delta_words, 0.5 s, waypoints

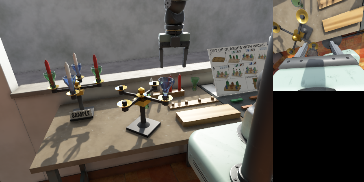R 133 192 687, -2 100 2, 100 2 -3, 78. Base. Camera 488, -3 40 92, 100 7 0

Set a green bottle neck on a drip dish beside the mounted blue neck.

R right 96 down 71 away 155 tipaway 4 cw 12 tipright 1 B500500500
